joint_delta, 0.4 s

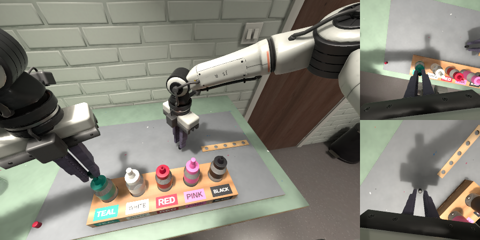R joints 109 16 -122 89 -69 65 -57, 481 -74 49, 0 0 -100, -87 -50 0, 22. L joints 120 47 -103 127 -68 86 -83, 334 165 179, 0 0 -100, 34 -94 0, 12. Torso joints 334. Base. Camera 151 -15 490, 71 -13 -69, -18 -98 0

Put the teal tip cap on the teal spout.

R476494489495482479506500 L489502493509484490506488 B500500500
